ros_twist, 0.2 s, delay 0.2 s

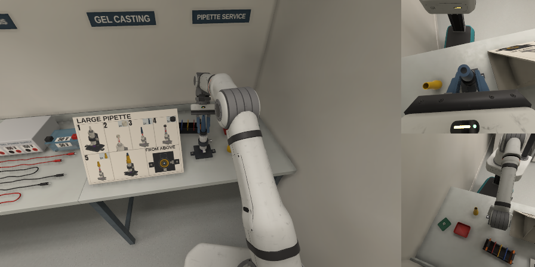R 589 210 157, -56 -8 -83, -13 99 0, 32. Camera 8 161 670, 73 8 -67, 11 -99 0

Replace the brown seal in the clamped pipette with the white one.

twist: {linear: {x: 0.000, y: -0.002, z: 0.000}, angular: {x: 0.01, y: 0.00, z: 0.16}}
gripper: {position: 0.000}
